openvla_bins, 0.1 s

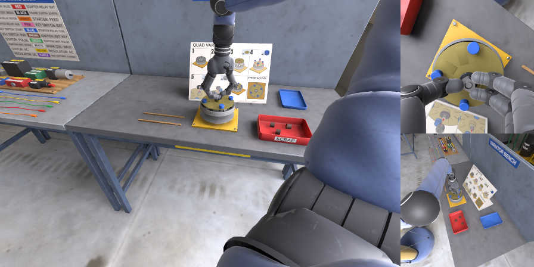R 80 -163 786, -1 77 63, -96 17 -22, 11, tips 0 -17 158, 15 16 161, -15 15 160. Base. Head -43 39. Camera 484, 0 -78 -63

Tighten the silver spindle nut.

128 128 127 128 149 144 0 128 128 128 128 128 128 128 128 128 128 128 128 128 128
